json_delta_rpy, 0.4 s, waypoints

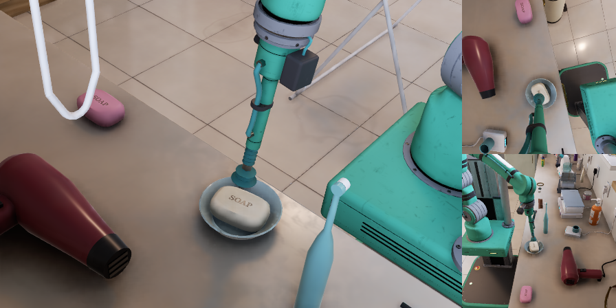R 213 368 891, 5 12 -99, -7 -99 -12, 40. Camera -105 814 1425, 45 -59 -67, -75 -66 7

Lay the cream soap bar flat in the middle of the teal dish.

{"arm": {"position": {"x": 0.4, "y": 0.2, "z": 61.4}, "rotation": {"roll": 14.5, "pitch": -5.7, "yaw": -0.7}}}
